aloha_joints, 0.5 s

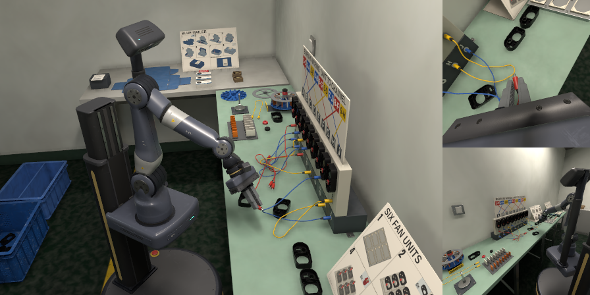R joints -14 10 107 -25 30 39, 504 60 114, 59 -7 -80, -13 -99 -1, 11. Torso joints 355. Base. Camera 1049 -874 956, -51 70 -49, 83 56 -6
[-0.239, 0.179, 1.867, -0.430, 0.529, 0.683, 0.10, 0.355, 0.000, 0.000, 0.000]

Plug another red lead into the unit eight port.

[-0.085, 0.310, 1.708, -0.511, 0.541, 0.775, 0.00, 0.355, 0.000, 0.000, 0.000]
